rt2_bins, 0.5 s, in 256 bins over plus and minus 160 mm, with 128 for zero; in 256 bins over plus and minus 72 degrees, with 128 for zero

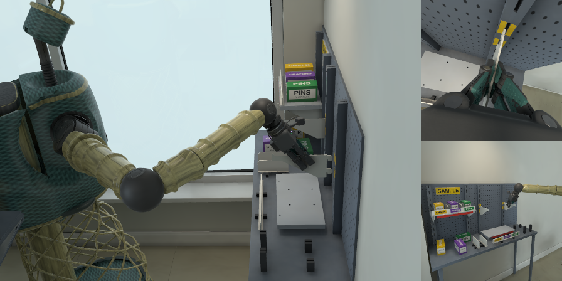R 736 -637 1050, 50 -29 -82, -50 -87 1, 3. Base. Camera -29 -1779 1898, 32 82 -48, 91 -40 -9

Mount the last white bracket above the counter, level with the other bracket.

0 128 124 126 129 128 128 255 128 128 128
